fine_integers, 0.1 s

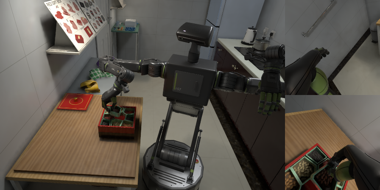R 367 -369 141, -2 5 -100, 54 -84 -5, 0, tips 15 40 124, 23 54 125, 6 53 125, -10 43 56, -22 42 51. L 301 329 343, -1 1 -100, -100 0 1, 96, tips 15 30 113, 21 -123 113, 4 -124 114, -12 -124 110, -29 -119 91. Base. Camera 1121 78 798, -80 -28 -54, -35 93 4
36667,-36876,14079,-29641,-8742,14,0,1479,4007,12393,2294,5419,12493,598,5304,12493,-998,4288,5588,-2184,4175,5089,30097,32868,34302,-22210,22217,214,9600,1514,3007,11289,2114,-12313,11279,398,-12351,11387,-1229,-12380,11045,-2872,-11878,9064,0,0,0

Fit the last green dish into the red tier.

35561,-34740,13624,-29827,-7813,68,0,1697,5390,11866,2234,4895,12291,546,4752,12236,-1010,4315,5574,-2147,4175,5086,30091,32868,34309,-22204,22210,233,9600,1515,3029,11276,2146,-12304,11302,395,-12343,11454,-1280,-12435,11079,-2895,-12029,8980,-6,5,5
